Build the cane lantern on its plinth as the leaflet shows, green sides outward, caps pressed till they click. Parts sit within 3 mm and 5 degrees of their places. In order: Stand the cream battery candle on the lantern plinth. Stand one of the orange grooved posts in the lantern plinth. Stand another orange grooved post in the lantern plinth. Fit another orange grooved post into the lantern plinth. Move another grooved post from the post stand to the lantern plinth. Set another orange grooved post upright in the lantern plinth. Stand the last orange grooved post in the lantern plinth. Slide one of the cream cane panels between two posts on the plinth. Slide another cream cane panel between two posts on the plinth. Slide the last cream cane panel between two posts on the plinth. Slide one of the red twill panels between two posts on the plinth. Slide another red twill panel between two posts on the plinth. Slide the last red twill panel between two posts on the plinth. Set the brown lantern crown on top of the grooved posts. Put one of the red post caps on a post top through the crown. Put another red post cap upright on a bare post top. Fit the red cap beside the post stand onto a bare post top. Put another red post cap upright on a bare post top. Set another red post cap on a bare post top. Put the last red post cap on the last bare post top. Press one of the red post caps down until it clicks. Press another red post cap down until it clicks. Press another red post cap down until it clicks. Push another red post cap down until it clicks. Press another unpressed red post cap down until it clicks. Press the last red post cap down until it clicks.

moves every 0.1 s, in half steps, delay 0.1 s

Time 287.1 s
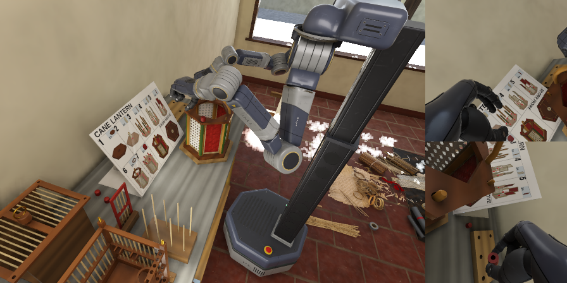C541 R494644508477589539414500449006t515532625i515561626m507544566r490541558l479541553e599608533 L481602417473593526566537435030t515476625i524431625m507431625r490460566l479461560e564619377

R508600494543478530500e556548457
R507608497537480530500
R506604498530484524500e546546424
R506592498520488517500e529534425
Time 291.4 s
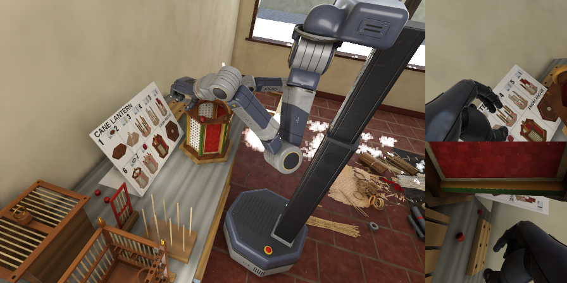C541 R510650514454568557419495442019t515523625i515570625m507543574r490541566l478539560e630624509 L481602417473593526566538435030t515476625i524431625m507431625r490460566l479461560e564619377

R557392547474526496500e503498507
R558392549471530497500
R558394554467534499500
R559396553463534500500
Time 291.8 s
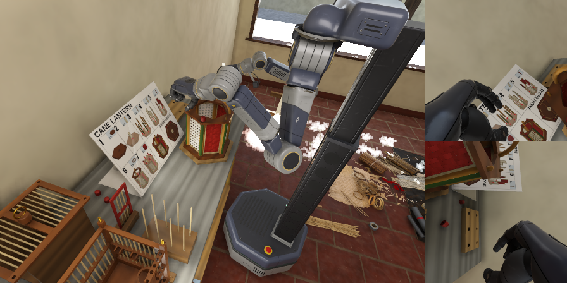C541 R522627523467580550409487460019t515523625i515570625m507543574r490541566l478539560e630623513 L481602416473593526566538435030t515476625i524431625m507431625r490460566l479461560e564619377

R563398556462536503500
R570406562464536507500
R578418567465536510500
R588436574468534511500
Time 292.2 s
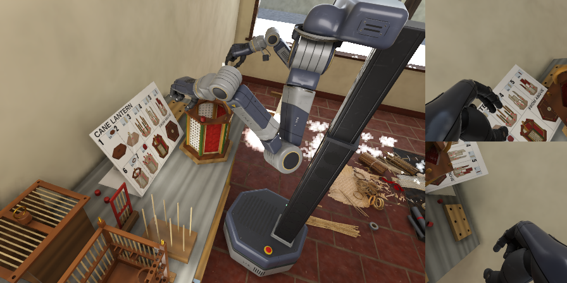C541 R536607535474590533404476489019t515523625i515570625m507543574r490541566l478539560e629620522 L481602417473593526566537435030t515476625i524431625m507431625r490460566l479461560e564619377

R595454579470532511500
R601472583474528511500e534504483
R603488584479526511500e533506471
R601502583483522512500e525508466
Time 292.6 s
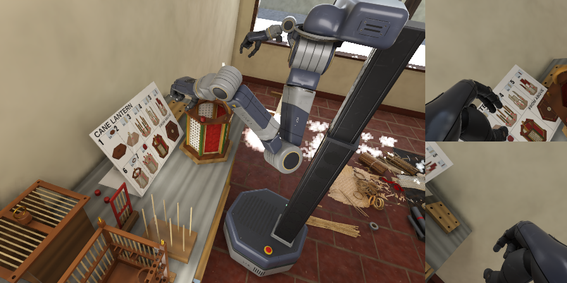C541 R556598551471594520407468515019t515523625i515570625m507543574r490541566l478539560e636621518 L481602417473593526566538435030t515476625i524431625m507431625r490460566l479461560e564619377

R596510579485518511500
R586510570488514507500
R572510556492510506500
R551508539494506502500
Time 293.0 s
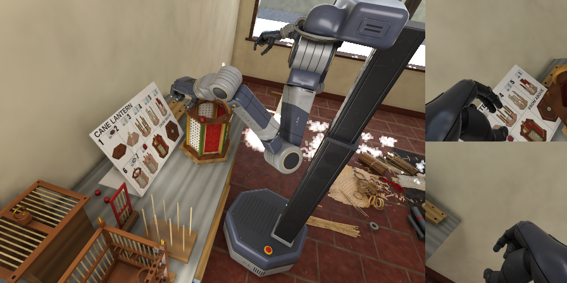C541 R576600567466593514412463530019t515523625i515570625m507543574r490541566l478539560e639622513 L482602417473593526566538435030t515476625i524431625m507431625r490460566l479461560e563619376

R534504525498504501500
R518500512500504500500
hold
hold
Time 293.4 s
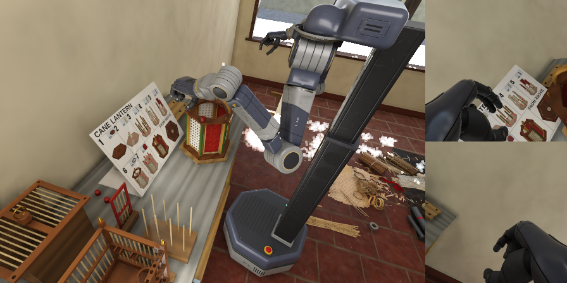C541 R582601572465593514413463533019t515523625i515570625m507543574r490541566l478539560e639622514 L482602417473593526566537435030t515476625i524431625m507431625r490460566l479461560e563619376

hold
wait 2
R501500497
hold
hold
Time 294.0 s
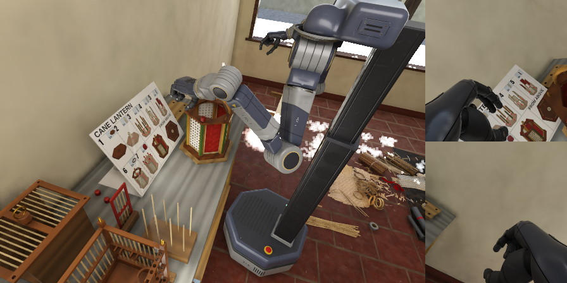C541 R582601572466593514413463533019t515523625i515570625m507543574r490541566l478539560e639622514 L481602417473593526566537435030t515476625i524431625m507431625r490460566l479461560e563619376

hold
B500500503
B500499512
B500497525
B500495539
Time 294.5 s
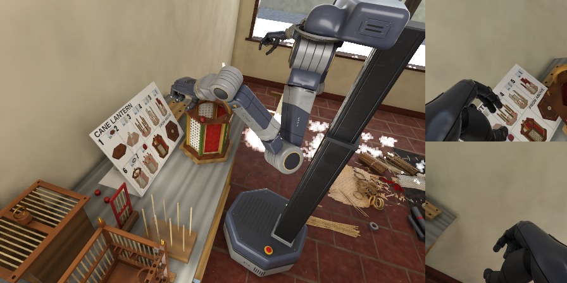C541 R578601571465593513412463531019t515523625i515570625m507543574r490541566l478539560e637622515 L482602414472593525568537437030t515476625i524431625m507431625r490460566l479461560e566619375

B501494550
B501493559
L502500499 B501493566
B501492572
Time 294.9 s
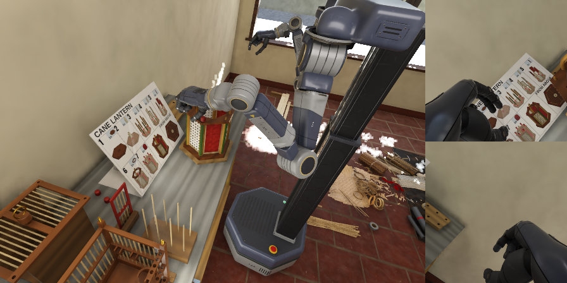C541 R559601566464593507409463516019t515523625i515570625m507543574r490541566l478539560e625622520 L489602395469593521577537448030t515476625i524431625m507431625r490460566l479461560e579619370

B501492574
R502498499 B501492574
B501492572
B501492567
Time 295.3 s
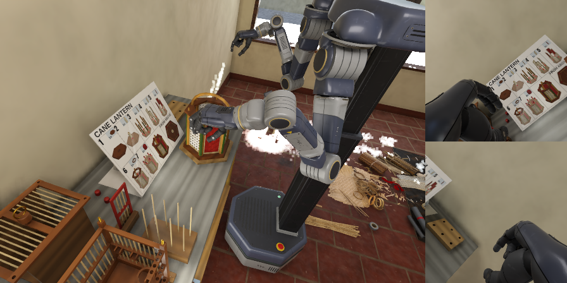C541 R537601555463593500407463498019t515523625i515570625m507543574r490541566l478539560e612622523 L502602374465593514586538464030t515476625i524431625m507431625r490460566l479461560e593619367

B501493559
B501494549
B501496538
B500497526
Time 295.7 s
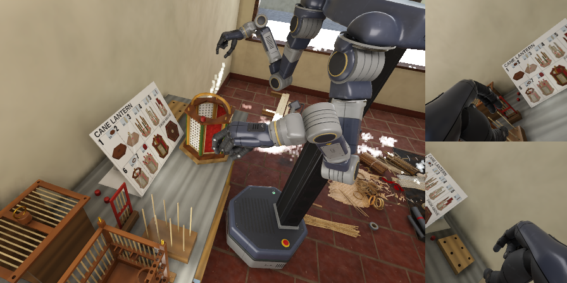C541 R518601542464593493409463481019t515523625i515570625m507543574r490541566l478539560e598622524 L517602357463593508591538481030t515476625i524431625m507431625r490460566l479461560e608619367

B500499513
hold
hold
hold
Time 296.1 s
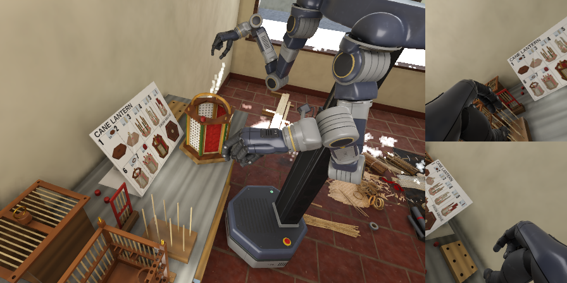C541 R513601537464593491410463477019t515523625i515570625m507543574r490541566l478539560e594622524 L522602353463593506591538485030t515476625i524431625m507431625r490460566l479461560e612619368

R492522492498496496500
R481548482495492493500
R471574473491488489500
R464592465488482483500
